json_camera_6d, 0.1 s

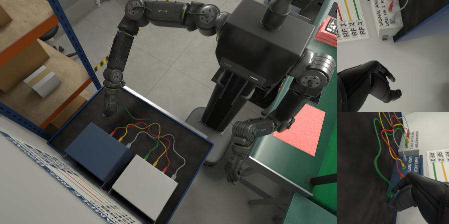R -306 10 985, -60 56 57, 45 83 -34, 2, tips 15 29 104, 13 48 105, 5 37 53, -8 36 47, -18 35 43. L 274 271 792, 40 89 22, 86 -45 24, 13, tips 13 -21 104, 12 -57 106, 5 -36 62, -8 -33 56, -18 -33 49. Base. Camera 958, 3 -43 -90
{"right": {"position": [-0.306, 0.010, 0.985], "rotation": [0.661, -0.053, 0.749, 0.448, 0.828, -0.337], "gripper": 0.002, "thumb": [0.015, 0.029, 0.104], "index": [0.013, 0.048, 0.105], "middle": [0.005, 0.037, 0.053], "ring": [-0.008, 0.036, 0.047], "little": [-0.018, 0.035, 0.043]}, "left": {"position": [0.274, 0.271, 0.792], "rotation": [-0.315, -0.088, 0.945, 0.860, -0.449, 0.245], "gripper": 0.013, "thumb": [0.013, -0.021, 0.104], "index": [0.012, -0.057, 0.106], "middle": [0.005, -0.036, 0.062], "ring": [-0.008, -0.033, 0.056], "little": [-0.018, -0.033, 0.049]}, "base": [0.000, 0.000, 0.000]}

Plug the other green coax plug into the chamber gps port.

{"right": {"position": [-0.285, 0.016, 0.977], "rotation": [0.611, -0.184, 0.770, 0.608, 0.732, -0.308], "gripper": 0.000, "thumb": [0.013, 0.038, 0.101], "index": [0.015, 0.039, 0.102], "middle": [0.005, 0.038, 0.053], "ring": [-0.008, 0.036, 0.047], "little": [-0.018, 0.034, 0.043]}, "left": {"position": [0.274, 0.271, 0.792], "rotation": [-0.315, -0.089, 0.945, 0.860, -0.449, 0.245], "gripper": 0.013, "thumb": [0.013, -0.021, 0.104], "index": [0.012, -0.057, 0.105], "middle": [0.005, -0.036, 0.062], "ring": [-0.008, -0.033, 0.056], "little": [-0.018, -0.033, 0.049]}, "base": [0.000, 0.000, 0.000]}
